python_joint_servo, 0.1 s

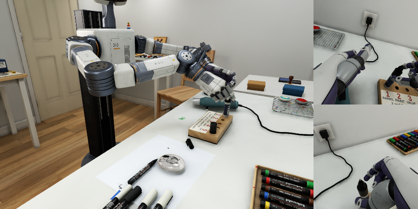R joints 75 28 -76 91 30 -66 118, 716 -43 112, 41 55 -73, 81 -58 2, 24, tips 15 20 124, 15 74 125, 6 43 73, -10 40 63, -21 39 56. L joints 76 41 -79 104 37 -50 116, 657 55 120, 28 -71 -64, -93 -37 0, 0, tips 64 -96 80, 23 -80 105, 5 -84 111, -13 -78 106, -32 -68 91. Torso joints 527. Base. Camera 879 -795 350, -51 78 -35, 84 55 0
right.servo_j([1.317, 0.481, -1.323, 1.583, 0.524, -1.159, 2.065])
right.gripper.move(0.024)
right.move_thumb(0.015, 0.020, 0.124)
right.move_index(0.015, 0.074, 0.125)
right.move_middle(0.006, 0.043, 0.073)
right.move_ring(-0.010, 0.040, 0.063)
right.move_little(-0.021, 0.039, 0.056)
left.servo_j([1.328, 0.721, -1.385, 1.815, 0.646, -0.872, 2.024])
left.gripper.move(0.000)
left.move_thumb(0.064, -0.096, 0.080)
left.move_index(0.023, -0.080, 0.105)
left.move_middle(0.005, -0.084, 0.111)
left.move_ring(-0.013, -0.078, 0.106)
left.move_little(-0.032, -0.068, 0.091)
torso.move(0.527)
base.move(0.000, 0.000, 0.000)

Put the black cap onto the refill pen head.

right.move_middle(0.006, 0.044, 0.074)
right.move_ring(-0.010, 0.040, 0.066)
right.move_little(-0.021, 0.039, 0.060)
left.move_thumb(0.064, -0.095, 0.080)
left.move_index(0.023, -0.081, 0.105)
left.move_ring(-0.014, -0.078, 0.106)
